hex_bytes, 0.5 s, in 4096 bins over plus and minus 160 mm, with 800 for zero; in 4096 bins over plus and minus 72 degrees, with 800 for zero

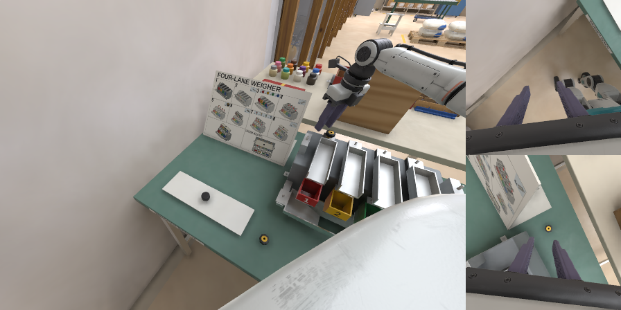R 341 406 542, -8 99 13, 91 2 42, 42. L -412 268 -11, 0 100 0, 89 0 46, 61. Base. Head -27 46. Camera 1359, 0 72 69, 100 0 0

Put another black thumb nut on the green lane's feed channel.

8668E3CC18DD85D34BACD800800800800800800865800800800800800
